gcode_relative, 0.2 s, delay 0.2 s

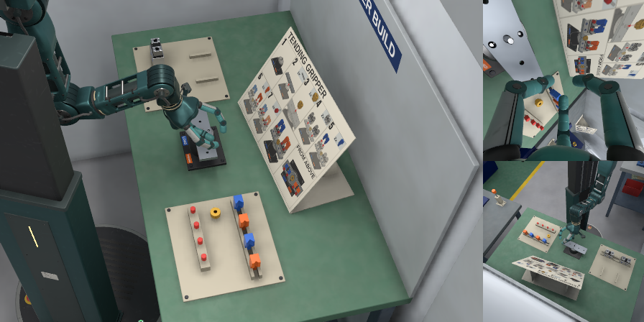R 166 -390 138, 1 -74 -68, -34 -64 69, 36, tips 0 -26 153, 22 13 152, -23 13 152. Base. Camera -945 -680 1548, 59 11 -80, 22 -97 2

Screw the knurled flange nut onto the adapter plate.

G91 G1 X-14.8 Y-2.6 Z-2.2 A0.0 B11.6 C11.9 S36.8
